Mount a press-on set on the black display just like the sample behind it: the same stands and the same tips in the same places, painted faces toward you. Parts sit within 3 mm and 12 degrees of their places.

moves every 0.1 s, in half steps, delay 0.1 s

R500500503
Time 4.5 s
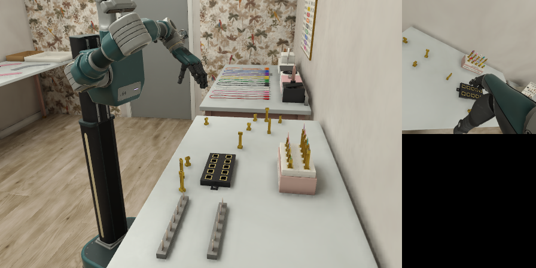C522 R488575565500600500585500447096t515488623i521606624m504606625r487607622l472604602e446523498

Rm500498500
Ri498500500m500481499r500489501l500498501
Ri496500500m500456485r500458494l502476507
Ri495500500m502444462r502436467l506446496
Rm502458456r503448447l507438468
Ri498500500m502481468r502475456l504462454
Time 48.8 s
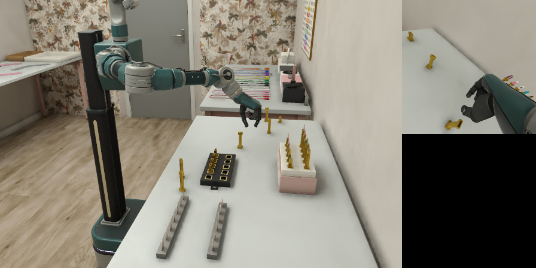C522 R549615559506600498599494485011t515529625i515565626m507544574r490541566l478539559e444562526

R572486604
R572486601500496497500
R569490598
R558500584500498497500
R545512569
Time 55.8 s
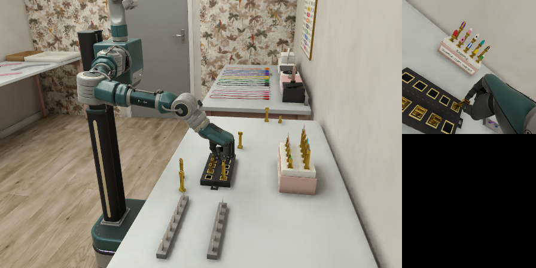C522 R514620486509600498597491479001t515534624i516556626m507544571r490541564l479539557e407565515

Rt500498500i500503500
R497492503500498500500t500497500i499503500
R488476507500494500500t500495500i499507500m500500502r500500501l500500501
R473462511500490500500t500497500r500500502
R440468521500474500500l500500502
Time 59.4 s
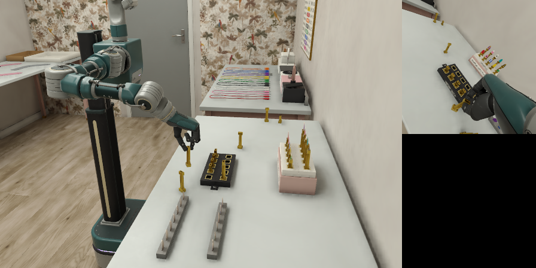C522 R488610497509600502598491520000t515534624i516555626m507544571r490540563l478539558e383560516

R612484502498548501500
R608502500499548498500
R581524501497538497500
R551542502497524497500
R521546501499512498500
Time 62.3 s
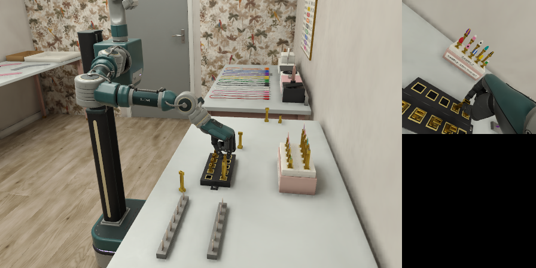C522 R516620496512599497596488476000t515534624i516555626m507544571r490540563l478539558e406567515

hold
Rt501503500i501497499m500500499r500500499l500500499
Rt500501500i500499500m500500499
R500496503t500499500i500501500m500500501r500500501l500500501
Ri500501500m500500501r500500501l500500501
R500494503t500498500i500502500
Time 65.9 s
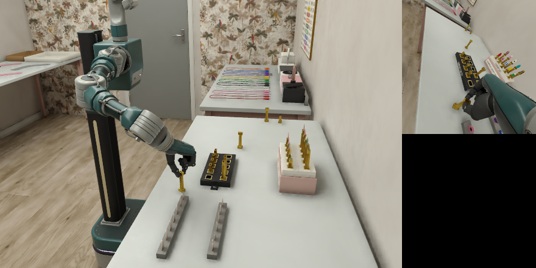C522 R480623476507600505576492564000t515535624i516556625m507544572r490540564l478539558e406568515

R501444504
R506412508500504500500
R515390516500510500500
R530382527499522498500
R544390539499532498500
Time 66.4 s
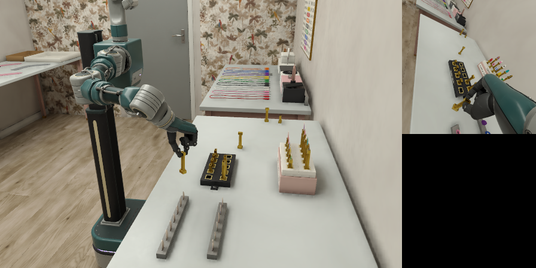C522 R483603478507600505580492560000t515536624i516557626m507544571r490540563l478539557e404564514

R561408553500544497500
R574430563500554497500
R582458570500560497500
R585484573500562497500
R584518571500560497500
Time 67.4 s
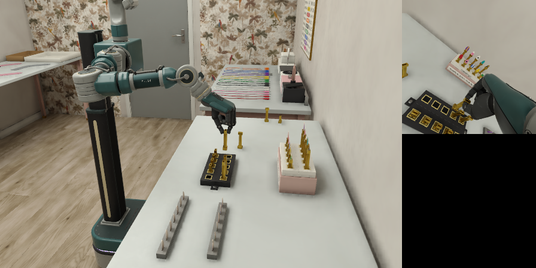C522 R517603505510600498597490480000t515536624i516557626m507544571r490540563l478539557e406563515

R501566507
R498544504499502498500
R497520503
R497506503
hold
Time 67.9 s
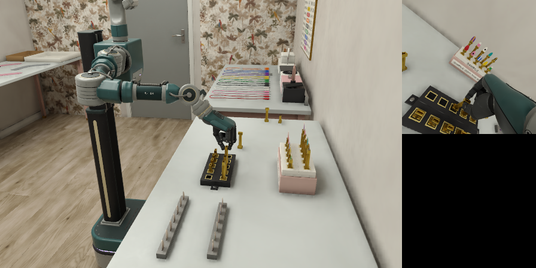C522 R518616506510599498597489477000t515536624i516557626m507544571r490540563l478539557e407566515

Ri501496498l501500499
hold
hold
hold
hold
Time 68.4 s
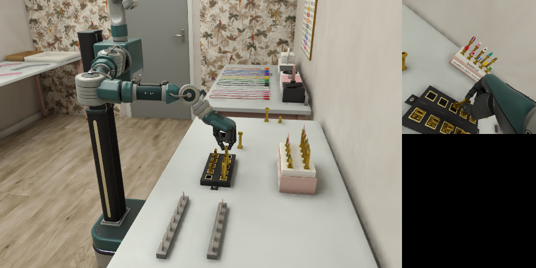C522 R518616506510599498597489477000t515536624i516556625m507544571r490540563l479539557e407566515

R498500504500498500500
R498504504498496501500
R500508503498496501500
R500508503
R498506504
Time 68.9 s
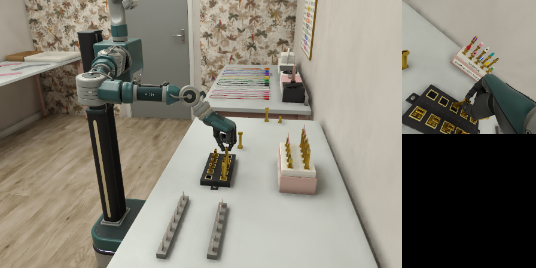C522 R518618506510599497597490479000t515536624i516556625m507544571r490540563l479539557e407566515

R497504503
R497504503
R498506501
R498498501
hold
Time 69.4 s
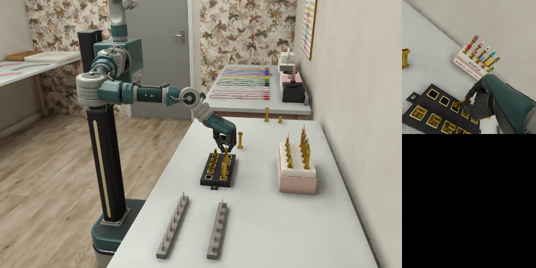C522 R518619506510599497597490479000t515536624i516556625m507544571r490540563l479539557e407567515

hold
hold
R498498504
hold
hold
R498494501
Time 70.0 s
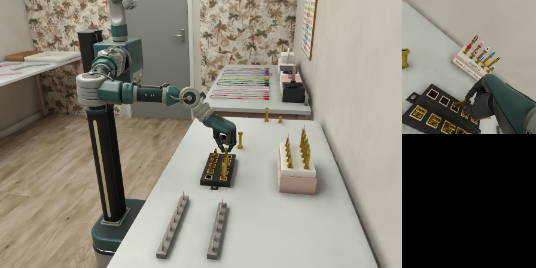C522 R518619506510599497597490479000t515535624i516556625m507544571r490540563l479539557e407566515

R498488501
R500488503
R498492504
Ri500498500
hold
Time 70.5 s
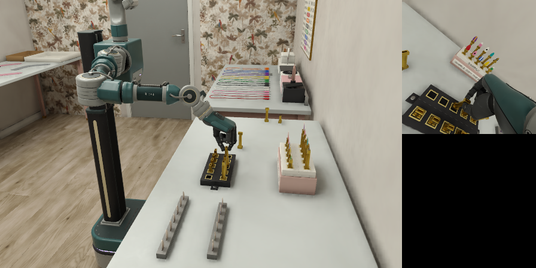C522 R518617506510599497597490479000t515535624i516556625m507544571r490540563l479539557e407566515

hold
hold
hold
hold
R500502503500500503500
R500504503501502504500
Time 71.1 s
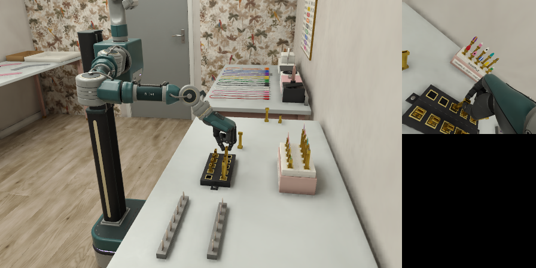C522 R518617506510600497597490479000t515536624i516557626m507544571r490540563l479539557e407566515

R500506503
R498506501
R497506503
R498506504
R498506504
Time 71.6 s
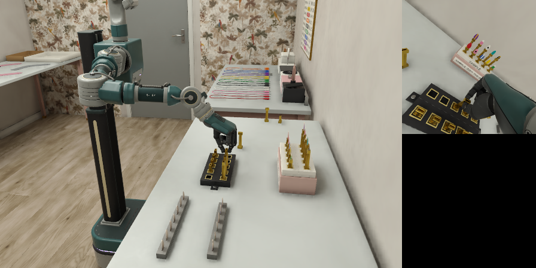C522 R518619506508600498597492478000t515536624i516557626m507544571r490540563l479539557e408567515

R500504503
R500504503
R498504504
hold
R497500503
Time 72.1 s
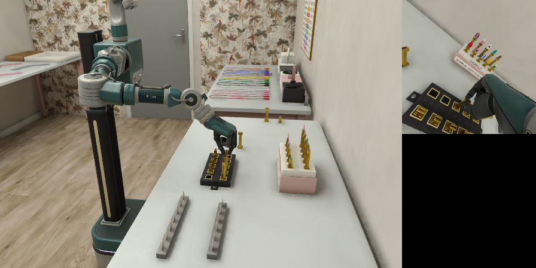C522 R518621506508600498597492478000t515536624i516557626m507544571r490540563l479539557e408567515

hold
hold
Rt500502499i500498499
R500498503t500501500i500499500
R500496503t500499500i500501500
R500494503t500498500i500502500
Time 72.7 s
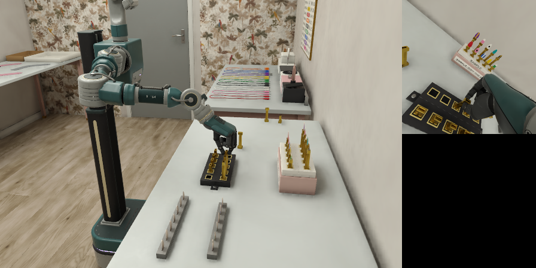C522 R518621506508600498597492478000t515535624i516557626m507544571r490540563l479539557e408567515

Rt500498500i500502500
R498492504500498500500t500497500i499503500
R502478512500492500500t500494500i499507500m500500501r500500501l500500501
R506464521500484500500t500496500m500500502r500500502l500500502
R514470543500466500500
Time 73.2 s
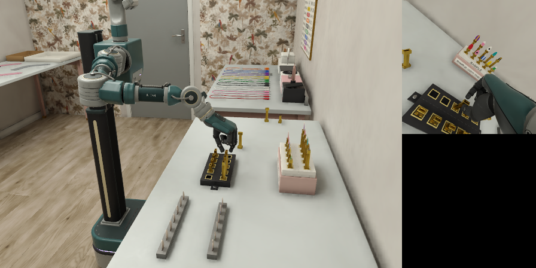C522 R519618507508600498598492482008t515530624i515562626m507544571r490540563l479539557e408567515

R520484563500450500500m500500502r500500502l500500502
R526494574500440500500
R528496575500438500500
R526494577500436500500
R526494577500436500500m499500501
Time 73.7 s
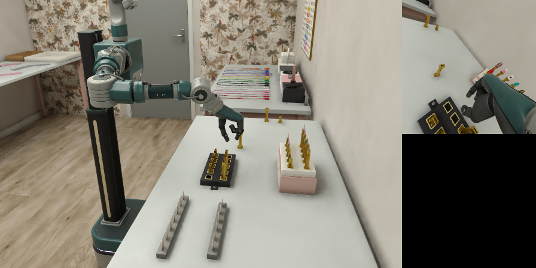C522 R525614524508600502595492529011t515529624i515565626m507544574r490540565l479539559e416568516

R527496578500436500500
R527496578500436500500e574510525
R526496577500438500500e578506529
R526496574500440500500
R523500566500446500500
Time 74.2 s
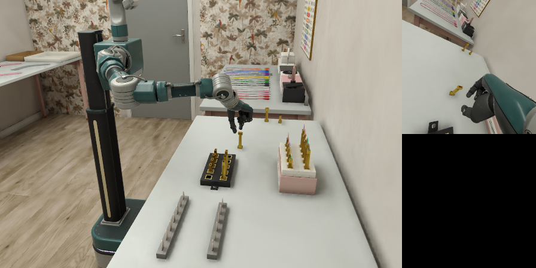C522 R532613544506600505564492577011t515529624i515565626m506544574r490540565l479539559e433571522

R519504555500454500500
R511514535498470501500
R505520522498484501500
R499516508
hold
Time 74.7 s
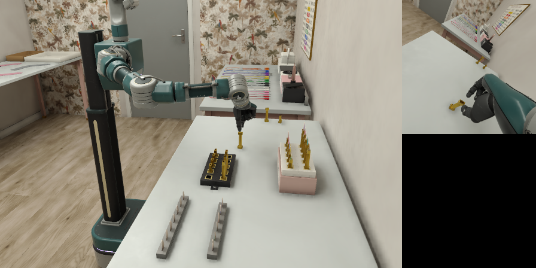C522 R536617554504600506538493592011t515529624i515565626m506544574r490540565l479539559e447574529

hold
hold
hold
R498510504502498499500t500505500i500494500
R497522505503498497500
R497526503i501493500
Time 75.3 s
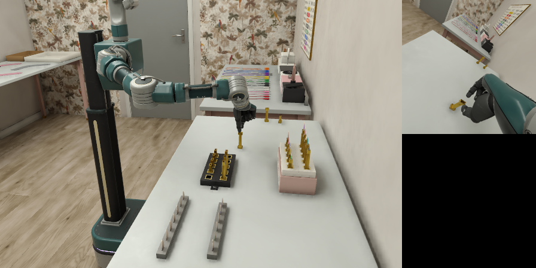C522 R536618554504600507537492592010t515530624i515564626m506544574r490540565l479539559e447575530

R497518503t500504500i501493500
R498512504t500504500i501494500
R498506504t500504500i501493499
Rt500502499i500495498m500500499
Rt500503499m500500498r500500499l500500499
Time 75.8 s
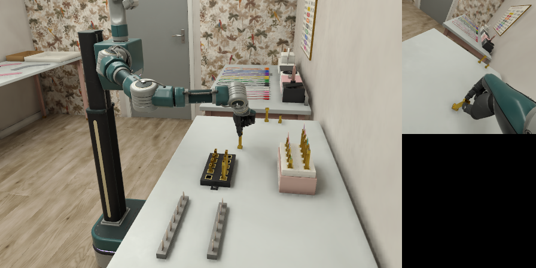C522 R536622555504600508537491592000t515535625i516556626m506544574r490540565l479539559e447577530

Rt501503499m500500497r500500498l500500498
hold
R497496500m500500498r500500498
R494484492500508500500
R489470483500520500500
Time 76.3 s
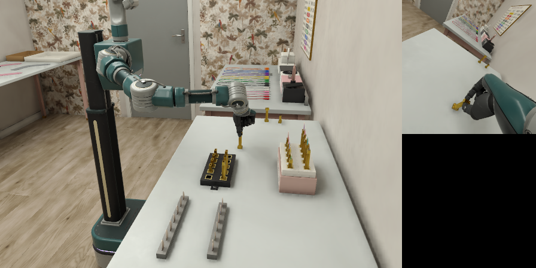C522 R536622554504600508537491592000t515534625i516555626m506544571r490540563l478539558e447577530

R482470468500538500500e451480468
R475476453500554500500
R473482445500560500500
R473484445499562498500
R473484445499564498500
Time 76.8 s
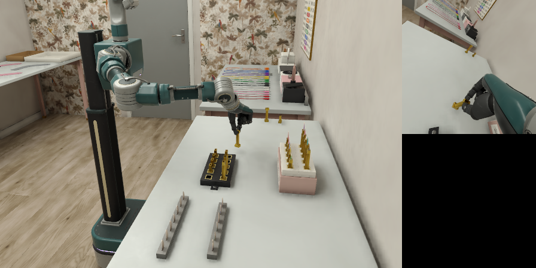C522 R532616544506600506568491573000t515534625i516555626m506544571r491540563l478539557e433573522

R473482445500564500500
R473482445500562500500
R473484445500562500500
R475484443500564500500
R476488448500562500500
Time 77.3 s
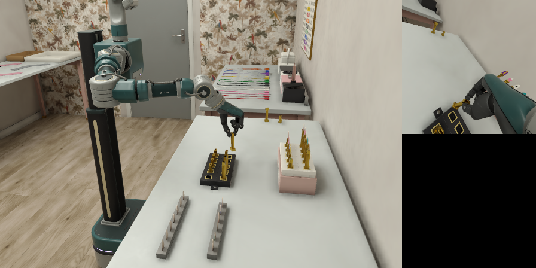C522 R525613528508600501597492524000t515534625i516555626m506544571r491540563l478539557e416568516

R478498454500554500500
R481508461500544500500
R485520476498530501500
R492526491498516501500
R496518498
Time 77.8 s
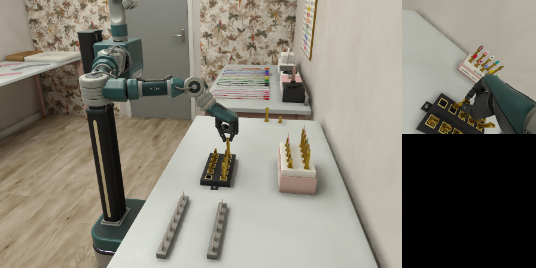C522 R520614516508600498598492480000t515534625i516555626m506544571r491540563l478539557e410567515

hold
hold
hold
hold
hold
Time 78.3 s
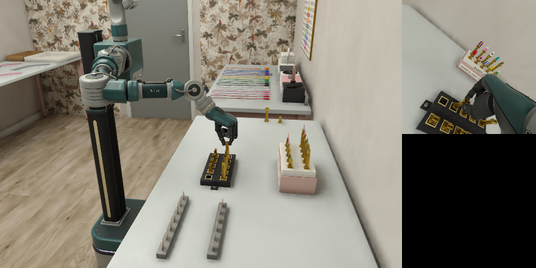C522 R520616516507600498597492478000t515534625i516555626m506544571r491540563l478539557e410567515

hold
R501500502500500503500
R504502502500502510500e523498502
R505504503500502513500
R504506505
R498506501
R497506503
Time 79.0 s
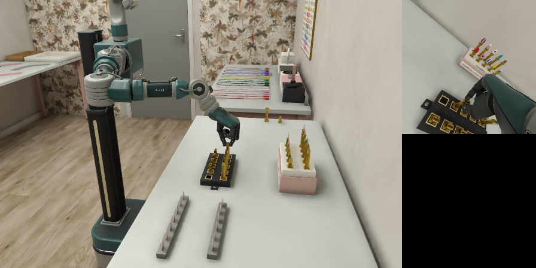C522 R521618516501600498597499477000t515534625i516555626m506544571r491540563l478539557e414567516

R497506503
R498506504
R498506504
R498506504
R500504503
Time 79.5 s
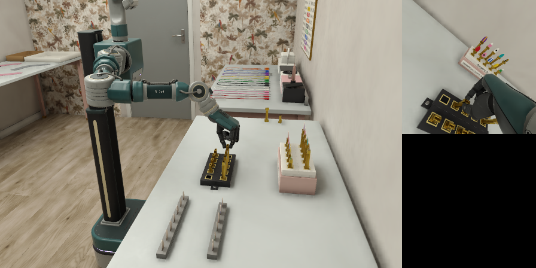C522 R520620516501600498597499477000t515534625i516555626m506544571r491540563l478539557e413567516

hold
hold
R497500503
hold
R497498503t500502500i500499500
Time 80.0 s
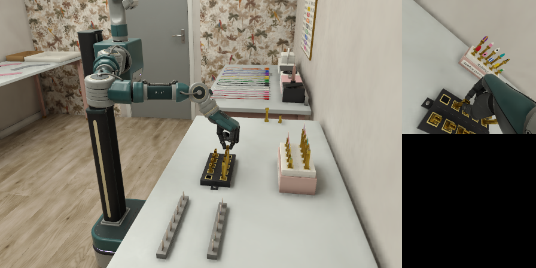C522 R520620516501600498597499477000t515534625i516555626m506544571r491540563l478539557e414568516

Rt500501500i500501500
R500496503t500499500
Rt500498500i500501500
R498494501t500497500i500502500
Rt500497500i499503500
R497488503t500495500i499508500m500500501r500500501l500500501
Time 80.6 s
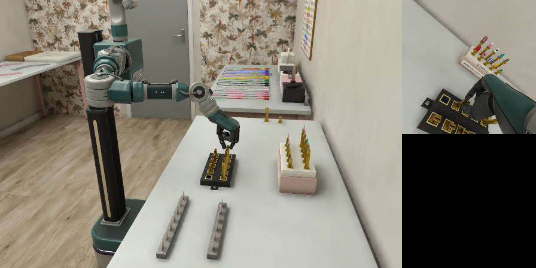C522 R520620516501600498597499477004t515532625i516557626m506544571r491540563l478539557e413568516

R498478504t500497500m500500502r500500502
R500470503l500500502
R500470503m500500502r500500502
R500476503t500501500
Rm500499501
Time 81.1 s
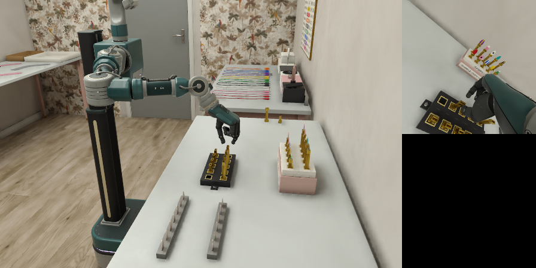C522 R521614516501600498597498477011t515528625i515564626m506544573r491540565l478539559e413567516

hold
hold
B502498505
B508491519
B515483537
B520477549
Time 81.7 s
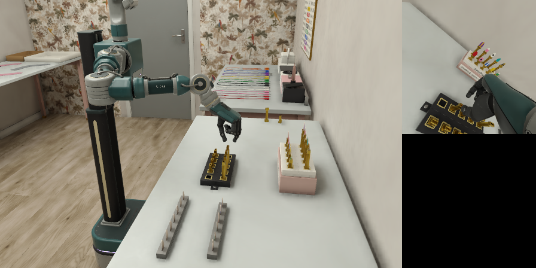C522 R523613517501600498598498479010t515529625i515564626m506544574r491540566l478539559e417566515

B520477549
B515483538
B507492518
R491490508
hold
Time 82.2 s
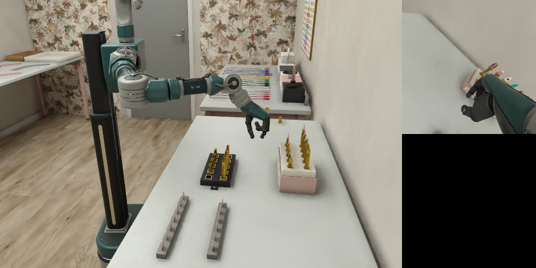C522 R548614526501600498600499493010t515529625i515564626m506544574r491540566l478539559e442566509

hold
hold
hold
hold
hold
